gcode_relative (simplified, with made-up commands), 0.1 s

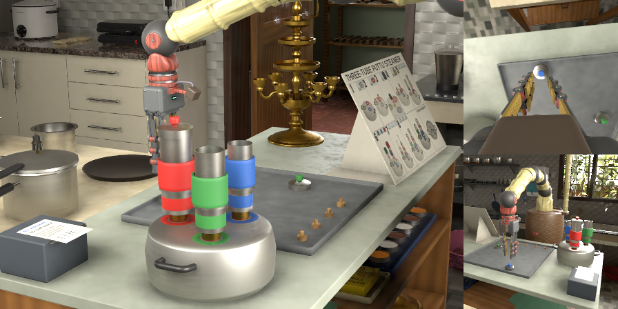R 837 164 101, -2 0 -100, 1 -100 0, 32. Base. Camera -153 1505 571, 50 -82 -26, -85 -52 -1

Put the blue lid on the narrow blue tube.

G91 G1 X-0.2 Y0.1 Z-6.6
